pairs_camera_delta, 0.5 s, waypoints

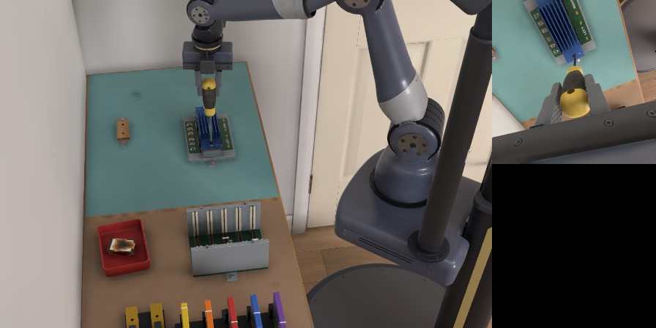R -86 -173 1678, -1 72 69, 100 1 0, 31. Base. Camera 1245, 0 -72 -69

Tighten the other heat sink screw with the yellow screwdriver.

position x=+3 y=+2 z=+1 rotation rx=-0.6 ry=+49.1 rz=+46.7 grip=-31
